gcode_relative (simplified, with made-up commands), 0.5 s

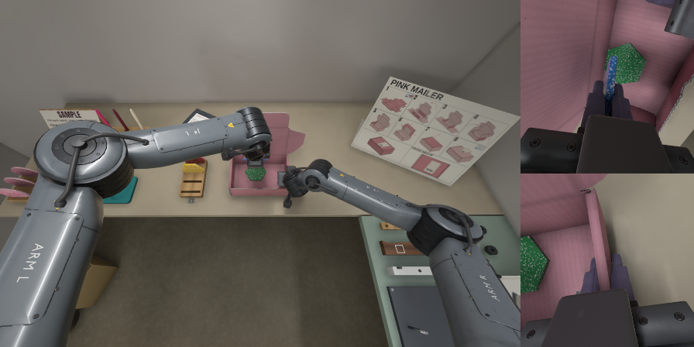R 602 -110 28, 57 1 -82, 1 -100 0, 13. L 614 16 139, 38 0 -93, -93 0 -38, 12. Base. Head 0 62. Camera 224 0 751, 47 0 -88, 0 -100 0

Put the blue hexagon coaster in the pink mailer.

T1 G91 G1 X0.0 Y0.0 Z0.0 A0.0 B0.0 C0.0 S6.7
T2 G91 G1 X16.2 Y0.1 Z-28.2 A0.0 B0.0 C0.0 S0.0
